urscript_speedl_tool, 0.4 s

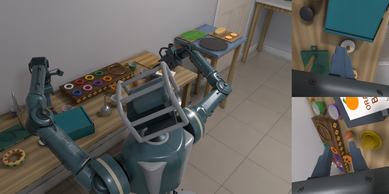R 126 808 1437, -67 67 33, 49 73 -47, 33. L -427 796 1007, 1 100 0, 53 0 -85, 0. Base. Camera 980, 2 59 80, 100 -4 0

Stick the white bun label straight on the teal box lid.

speedl(in_tool([0.150, 0.162, -0.056, 0.40, -0.14, -0.42]), a=5) # right
rq_move(178) # right
speedl(in_tool([0.000, 0.000, 0.000, 0.00, 0.00, 0.00]), a=5) # left
rq_move(254) # left
set_base([0.000, 0.000, 0.000])
